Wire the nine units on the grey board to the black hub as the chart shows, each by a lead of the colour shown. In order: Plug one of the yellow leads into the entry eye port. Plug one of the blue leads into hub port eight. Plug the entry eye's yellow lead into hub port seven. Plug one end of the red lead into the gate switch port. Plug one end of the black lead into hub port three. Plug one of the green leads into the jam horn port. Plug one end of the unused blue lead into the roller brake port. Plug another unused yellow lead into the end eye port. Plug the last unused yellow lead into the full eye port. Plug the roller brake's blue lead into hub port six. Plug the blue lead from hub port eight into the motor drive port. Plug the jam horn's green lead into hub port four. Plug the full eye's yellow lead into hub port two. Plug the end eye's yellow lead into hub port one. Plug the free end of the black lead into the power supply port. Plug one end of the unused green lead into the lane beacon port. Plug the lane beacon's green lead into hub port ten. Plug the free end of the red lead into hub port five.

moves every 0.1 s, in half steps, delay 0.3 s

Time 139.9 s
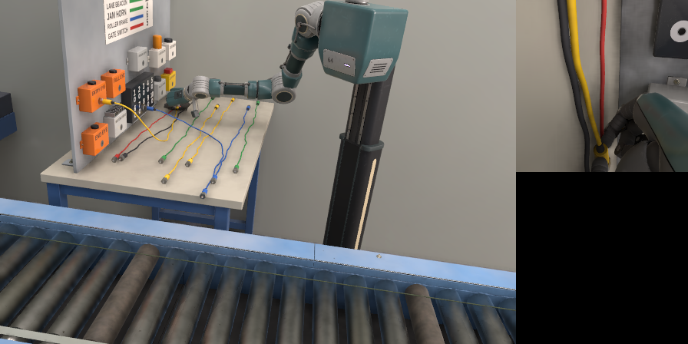C525 R428656719494565575400500492003t518533606i518559608m507544571r490541562l479539557e538615687

Rm500500497l500500498
R502500501i503487493m500500497r500501497l500501498
Rm500500497l500501498
hold
R502506497t502512494m500501498r500501499l500501499
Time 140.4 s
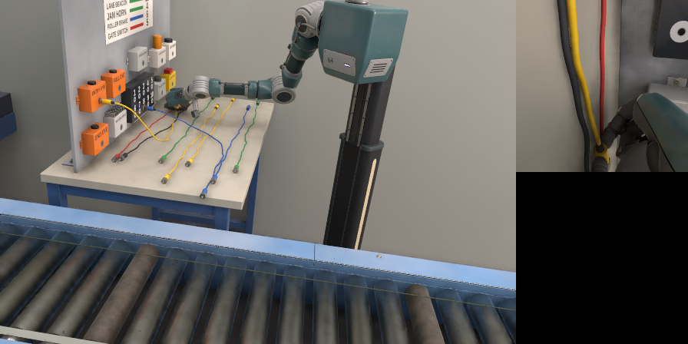C525 R428656719494565575400500492003t518533606i519558609m507544566r490541558l479539553e538615687

hold
hold
Rl500501499
Rt502509496i495492495m500500502r500500501l500500501
Rt501503498i494499497m500500506r500500504l500499503
